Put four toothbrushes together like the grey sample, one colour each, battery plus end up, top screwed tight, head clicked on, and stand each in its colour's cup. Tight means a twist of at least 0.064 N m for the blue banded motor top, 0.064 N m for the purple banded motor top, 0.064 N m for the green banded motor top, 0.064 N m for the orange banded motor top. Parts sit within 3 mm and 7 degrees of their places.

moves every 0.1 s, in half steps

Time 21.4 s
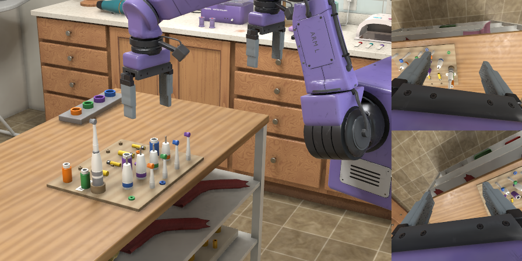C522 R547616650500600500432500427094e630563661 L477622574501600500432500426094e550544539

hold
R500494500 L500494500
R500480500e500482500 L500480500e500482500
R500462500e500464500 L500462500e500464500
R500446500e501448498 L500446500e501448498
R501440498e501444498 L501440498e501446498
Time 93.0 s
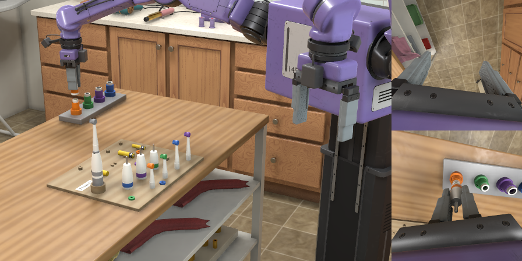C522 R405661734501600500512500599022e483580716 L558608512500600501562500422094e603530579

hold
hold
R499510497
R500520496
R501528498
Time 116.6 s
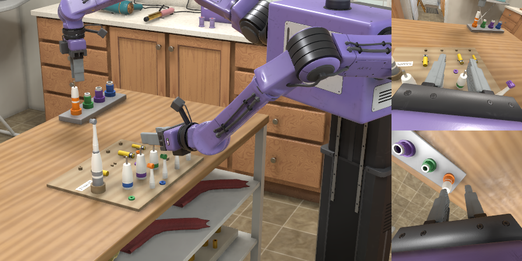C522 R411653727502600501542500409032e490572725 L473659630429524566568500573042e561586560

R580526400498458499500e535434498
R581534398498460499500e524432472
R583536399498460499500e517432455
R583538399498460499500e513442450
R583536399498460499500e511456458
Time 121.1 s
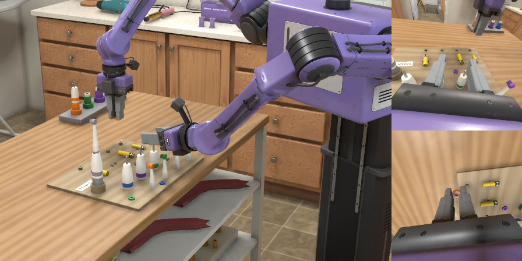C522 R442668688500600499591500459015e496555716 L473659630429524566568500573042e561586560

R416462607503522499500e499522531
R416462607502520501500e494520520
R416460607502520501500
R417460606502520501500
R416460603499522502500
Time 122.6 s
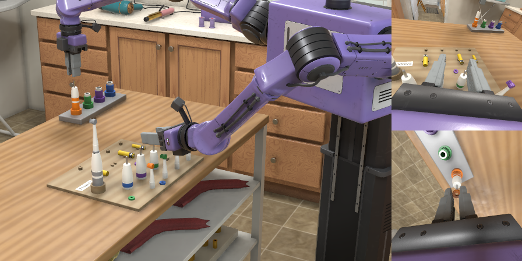C522 R406651735500600500573500432015e486576721 L473659630429524566568500573042e561586560

hold
hold
hold
R501498498
R499498497
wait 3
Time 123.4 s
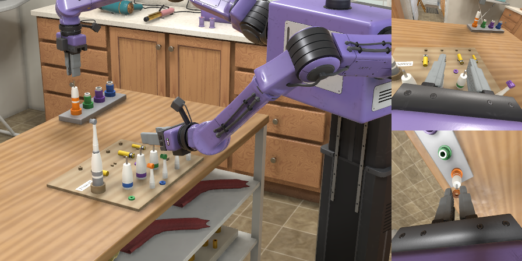C522 R405651734500600500573500432015e486576721 L473659630429524566568500573042e561586560

R500514500
R500528500
R500540500
R498542499
R498536499
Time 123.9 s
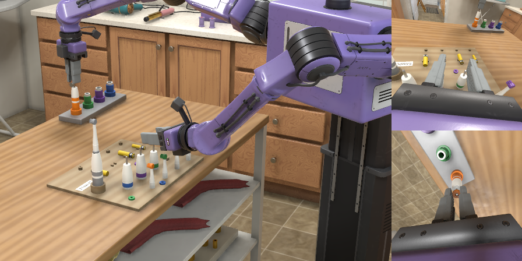C522 R405657734500600500573500432015e485579720 L473659630429524566568500573042e561586560

R500528500
R500516500
hold
hold
hold
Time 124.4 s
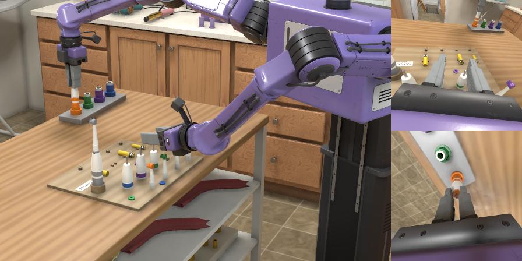C522 R405660734500600500573500432015e484581720 L473659630429524566568500573042e561586560

R501500498500500500515
R501500498500500500513
hold
R500498500
R500496500
R500482500
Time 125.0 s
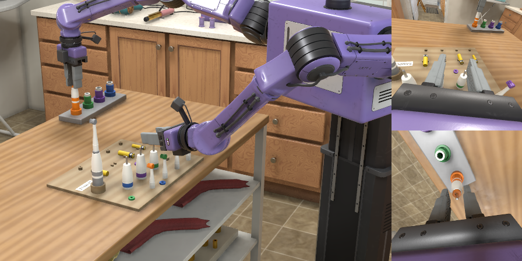C522 R405660734500600500573500432028e484581720 L473659630429524566568500573042e561586560

R501466498502496501500
R510454489503484504500
R522454475504470505503
R542470454507454508500e550422529
R560490432511442510500e558414524
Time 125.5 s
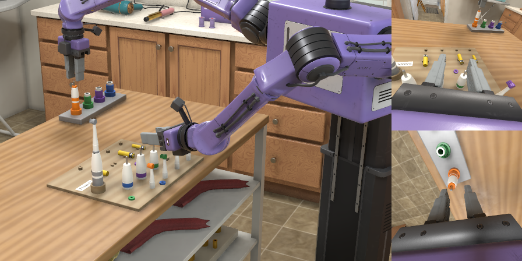C522 R407653732498600501580502440031e489571723 L473659630429524566568500573042e561586560

R575512418512434511496e559414513
R581524411514430512500
R584532409515430510500
R585534407516432508500
R585536407517432507500
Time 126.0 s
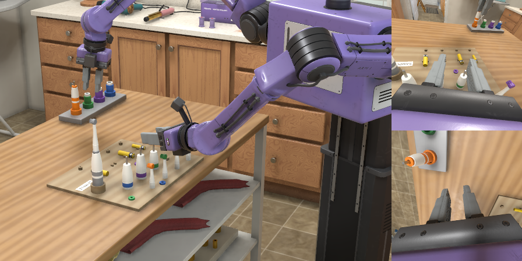C522 R424657713486599508598515491027e500555722 L473659630429524566568500573042e561586560

R584536409520432506500e516456457
R584536409520432504500e508460441
R582534408522434505500e503460422
R582534405522434505500e499462400
R583534406525436504500e499466377
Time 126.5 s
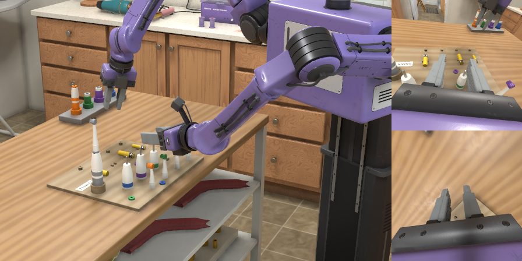C522 R440664695477596514592517536027e502545708 L473659630429524566568500573042e561586560

R583536406526436502500 L501500498
R582536408529436502500
R577540414527440501500e510500347
R569542425525446500500e508514373
R551540446519458499500
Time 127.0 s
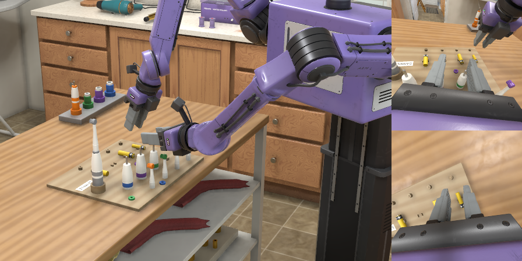C522 R458672674466592520562506579027e503543676 L473659629429524566568500573042e561586560

R533534468514470499500
R515522485507482499500
hold
R501502498
hold
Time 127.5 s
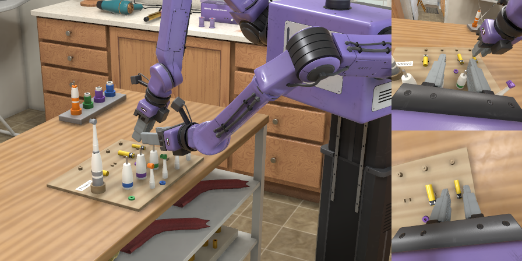C522 R462677670463591521550500587027e502546669 L473659630429524566568500573042e561586560

R501500498
R500502500
R500518500500496500500
R502532501500492500500
R502542501500492500500
R500538500 L499500502
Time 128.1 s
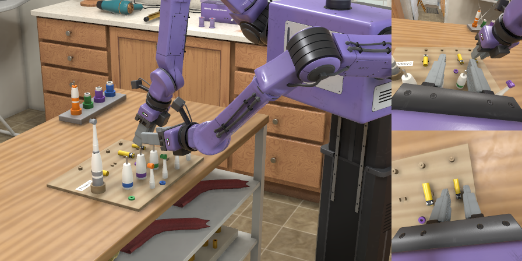C522 R463680670463591520547500588027e498550670 L473659630429524566568500573042e561586560

R500524500
R500512500
hold
R502500501500500500480
hold
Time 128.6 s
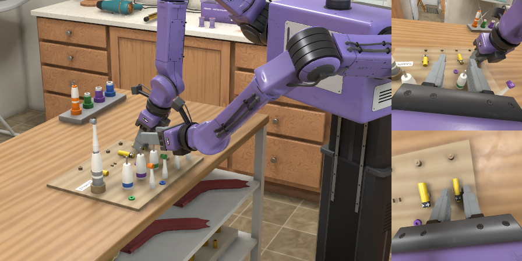C522 R463685670462591520546500589027e495552670 L473659630429524566568500573042e561586560

hold
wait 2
R501500498500500500497
hold
hold
R500486500499502502500
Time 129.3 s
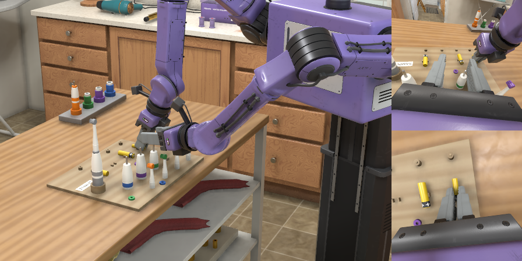C522 R463685670463591520546500589009e495552670 L473659630429524566568500573042e561586560

R498472504498508504500
R491462513495522509500
R482464529490542515500
R468468553482564525500
R455472573477584535500
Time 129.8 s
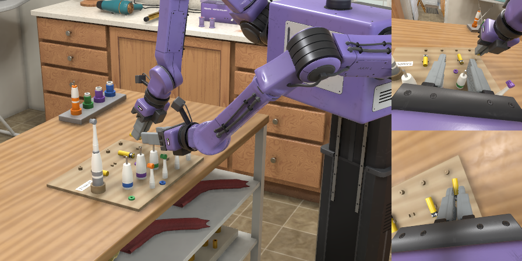C522 R459678676459588524568512573009e499548673 L473659630429524566568500573042e561586560

R443474587470594543500
R439476594468600549500
R437476598465600554500e480510580
R439476599464600556500
R439478599460596558500
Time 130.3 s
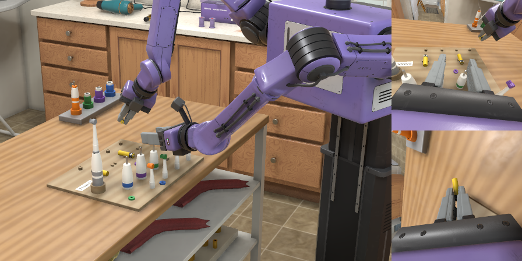C522 R446672696450579536585552504009e495549689 L473659630429524566568500573042e561586560

R438476601458594562500
R438478601457590565500
R438476601455588569500e494526585
R439476599453586572500e496530588
R439474599450582573500e501534589
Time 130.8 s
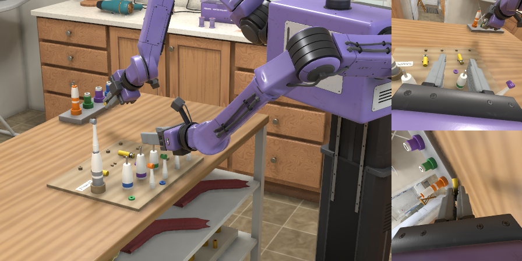C522 R433668717442566548533572439009e493553706 L473659630429524566568500573042e561586560

R439476599448578577500e500530565
R440476597447574578500e499530549
R438476596446570580500e494528529
R439474594445566582500e497532539
R444474590449560579500
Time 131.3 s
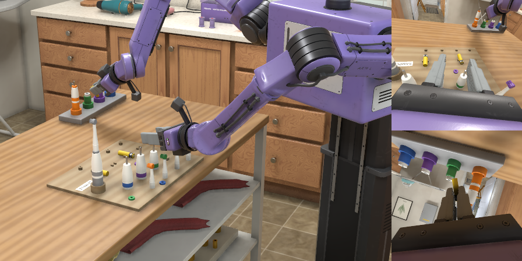C522 R420663738436552557458539418009e493560717 L473659630429524566568500573042e561586560

R450478582453552572500
R460484563462538559500
R471488546472526544500
R483490523484514526500
R493494510
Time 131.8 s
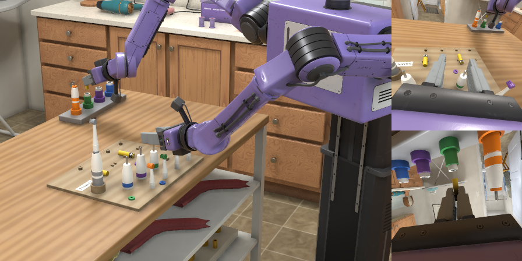C522 R413660749434542562432500427009e494567727 L473659630429524566568500573042e561586560

hold
hold
hold
R501512498
R503524499
R503530499
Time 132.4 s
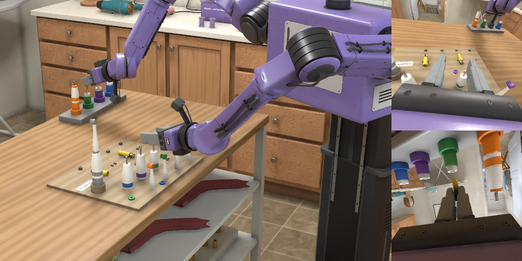C522 R412661749434542562432500427009e494568728 L473659630429524566568500573042e561586560

R502528501
hold
hold
hold
hold
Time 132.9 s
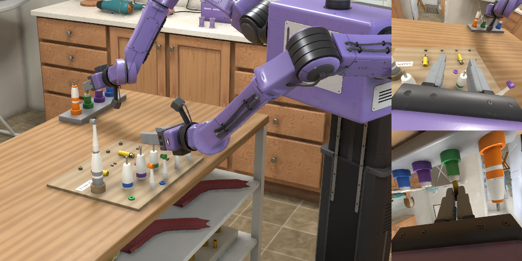C522 R413665749434542562432500427009e493571729 L473659630429524566568500573042e561586560

R500510500
R500518500
R502518501
R500510500500500500510
hold
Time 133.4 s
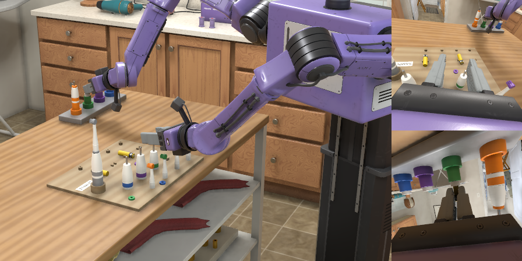C522 R413667749434542562432500427019e492573729 L473659630429524566568500573042e561586560

hold
hold
R500496500
R501482498497500496500
R502464492495500493511
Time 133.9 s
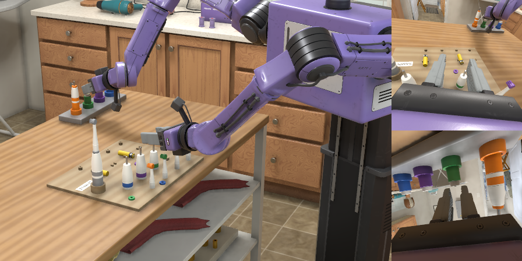C522 R413667749434542562432500427019e492573729 L473659630429524566568500573042e561586560

R507452470488500480500
R513452441481498467500e515412438
R520468406473498456500e507410409
R524492377470498450500e499428398
R525514357466496448500e496460426
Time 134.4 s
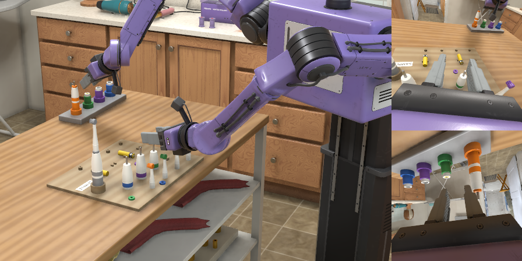C522 R415659739443561555433505426030e495556716 L473659630429524566568500573042e561586560

R526528351466496448500e494490468
R528532352465496450500e489514503
R530532353465496450500e483532520
R532532354465494450500e475546521
R531530351464494452500e469554511
